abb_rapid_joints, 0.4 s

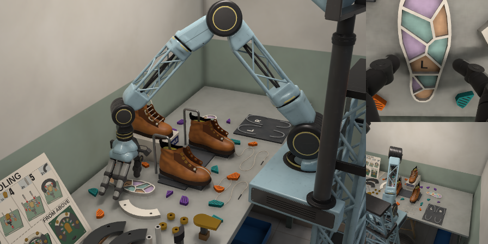R joints -13 34 25 105 -18 45 -49, 607 349 38, -1 2 -100, -10 99 2, 80, tips 0 -53 176, 30 122 159, 0 50 178, -30 122 159. Torso joints 394. Camera -323 1329 945, 51 -73 -45, -83 -55 -3
MoveAbsJ [-12.7,33.7,25.3,104.9,-17.7,44.9,-49.1], vmax, fine, tool0;
g_MoveTo 79.7;
Set_thumb [0.0,-53.0,175.7];
Set_index [30.3,122.0,159.5];
Set_middle [0.0,50.0,178.1];
Set_ring [-30.3,122.0,159.5];
Set_torso [393.8];

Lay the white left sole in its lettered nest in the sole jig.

MoveAbsJ [-13.0,34.6,24.8,105.4,-18.3,43.5,-48.6], vmax, fine, tool0;
g_MoveTo 65.8;
Set_thumb [0.0,-45.5,175.7];
Set_index [30.3,124.9,156.7];
Set_middle [0.0,42.3,178.1];
Set_ring [-30.3,124.9,156.7];
